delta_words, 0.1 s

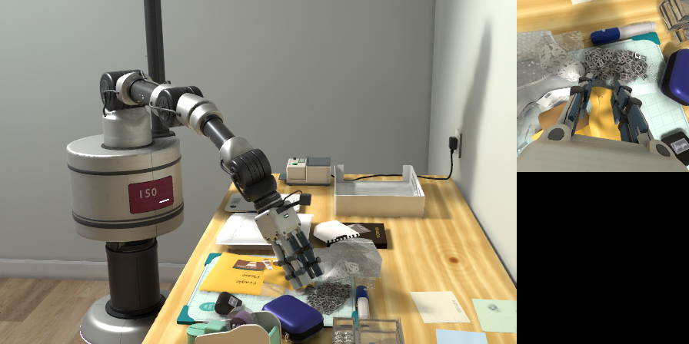R 89 594 1348, 45 84 -30, -57 1 -82, 41. Camera 633, -1 26 97, 100 2 0

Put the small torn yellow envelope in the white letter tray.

R left 2 down 5 near 1 tipaway 0 close 8
